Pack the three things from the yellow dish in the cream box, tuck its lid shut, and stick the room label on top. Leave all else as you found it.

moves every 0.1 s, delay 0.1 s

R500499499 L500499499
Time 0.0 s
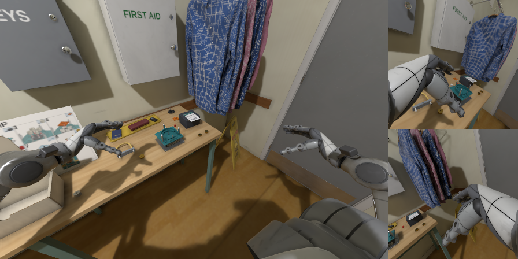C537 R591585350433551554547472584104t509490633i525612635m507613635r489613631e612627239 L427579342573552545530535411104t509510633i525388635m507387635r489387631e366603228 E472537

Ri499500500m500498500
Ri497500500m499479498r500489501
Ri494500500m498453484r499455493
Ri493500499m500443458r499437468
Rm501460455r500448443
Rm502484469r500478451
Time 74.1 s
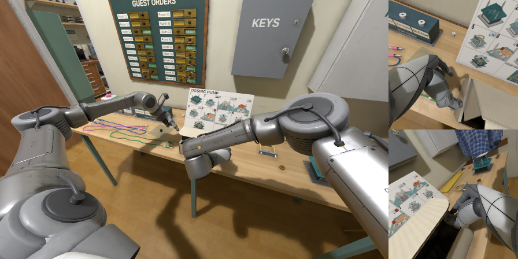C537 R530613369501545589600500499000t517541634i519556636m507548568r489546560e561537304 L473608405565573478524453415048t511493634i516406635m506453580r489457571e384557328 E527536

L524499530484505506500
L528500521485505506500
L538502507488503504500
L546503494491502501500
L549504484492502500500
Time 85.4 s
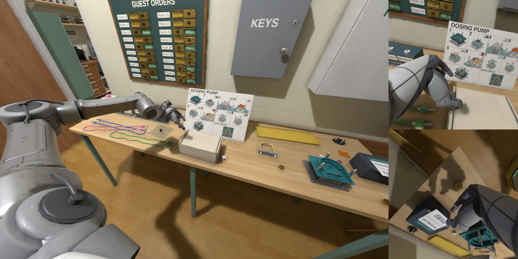C537 R708619324508524597490597476010t515532634i517569636m507547580r489543571e653552216 L483601403567575502507496400048t511493634i516406635m506453580r489456571e381550326 E527536

R503503518
R501502514
hold
hold
hold
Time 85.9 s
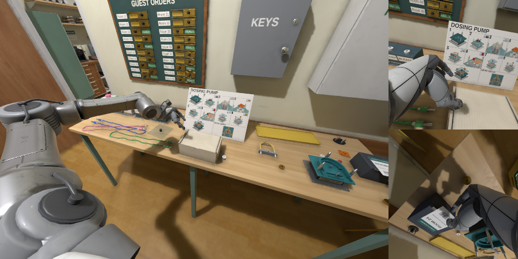C537 R709620331508525597490597476010t515532634i517569636m507547580r489543571e652556226 L483600403567575502507496400048t511493634i516406635m506453580r489456571e381550326 E527536

hold
hold
hold
R500499499
hold
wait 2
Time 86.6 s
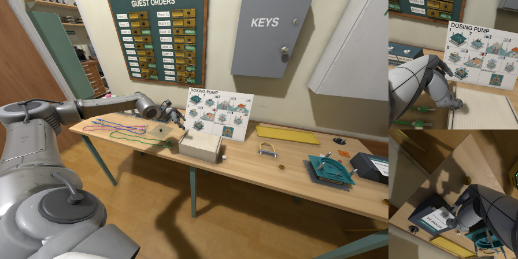C537 R710620331508525597490597476010t515532634i517569636m507547580r489543571e652556226 L483600403567575502507496400048t511493634i516406635m506453580r489456571e381550326 E527536

R499499502t500503500i500496500
R500500503t501504500i500495500
R500500502t500504500i500494500
Rt501504500i501494500
Rt501504500i501494500
Ri501494500
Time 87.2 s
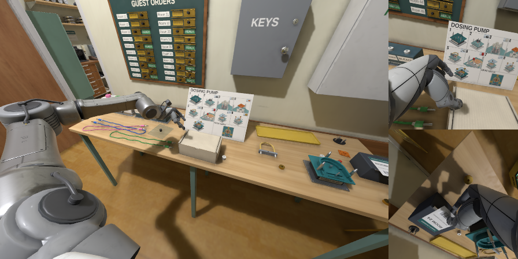C537 R710620332508525597490597476003t516536634i517563636m507547580r489543571e652557227 L483600403567575502507496400048t511493634i516406635m506453580r489456571e381550326 E527536

Rt501504500i501494499
R499498499
R499494499t501504501i500498500
R499490499t500501499i500498499
R499488499t500507497i501492497m500500498r500500499
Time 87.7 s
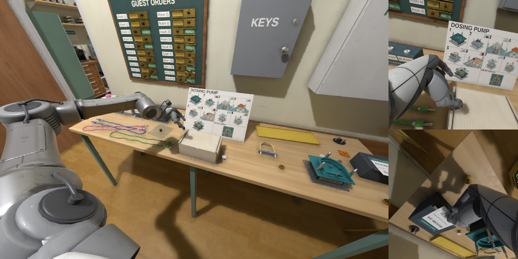C537 R710620332508524597490597476000t517541635i518556636m507547580r489543571e652556227 L483600403567575502507496400048t511493634i516406635m506453580r489456571e381550326 E527536

R498486499t501513495i502485494m500500496r500500497
R498479496t501516494i503484493
R497473494t502516494i503485494m500500497r500500497
R497471494t502516494m500500497r500500497
R497472494t501515495m500500497r500500497
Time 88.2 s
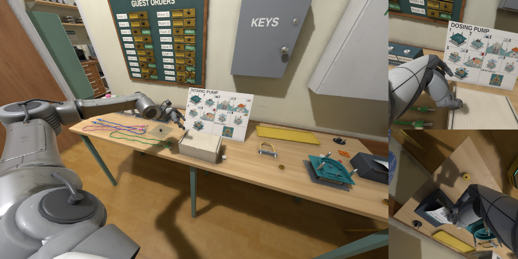C537 R709610331508524597490597476000t517542634i520554635m507547576r489543568e652550224 L483600403567575502507496400048t511493634i516406635m506453580r489456571e381550326 E527536

R498483497t501514495m500500497r500501497
R499494499t502514495i499485493m500500497r500501497
Rt502514495m500500497r500501497
R499499499
R497496498i503486494m500501497r500501498 Lt500498500i500502500
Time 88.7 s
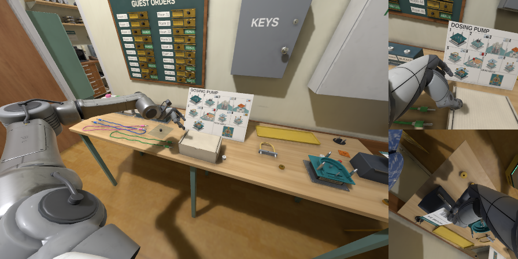C537 R709603330508525597490597476000t517543634i518554635m507547571r489545563e653545222 L483600403567575502507496400048t511493634i516406635m506453580r489456571e381550326 E527536

R487482493 L500499499t501495500i500505500
R475470489 L501500499
R462472496500499500500i498485493r500501499e497470481 L501499498t501496500i500505500
R453483506 L501500498t501496500i500505500
R450491512t503515495i497484493 L501501500i500505500
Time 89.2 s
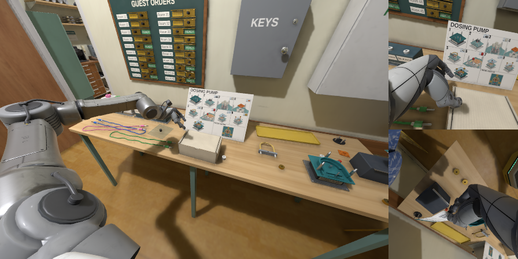C537 R699594328508524597490597477000t517543634i524553635m507548568r489546560e652535214 L483601403567575502507496400040t512488634i516411635m506453580r489456571e381550326 E527536

R450494513 L502501500t500497500i500505500
R449493513t504515494 L502499499i500505500
R449493512500498501500t505515494 L501499498t500498500i500505500
R450493512t505515494e495483513 L501499498t500498500i500505500
R450494513t505515494 L502500499t500497500i500505500
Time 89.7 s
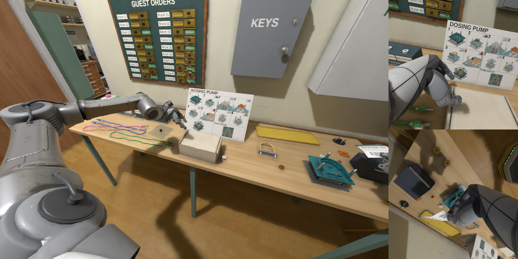C537 R671591334507524597490597477000t517543634i522553635m507548568r489546560e650526212 L484601403567575502507496400032t513484634i516419635m506453580r489456571e382551327 E527536

R450494514500499500500t505515494 Lt501496501i500505500
R449495513t506515494 L501500499i500505500
R450495512499499500500t506515494 L502499499t501496500i500505500
R450495512t506516494e490482527 L502499498t501495500i500506500
R449497513t507516494e490486528 L502499498t501495500i500506500
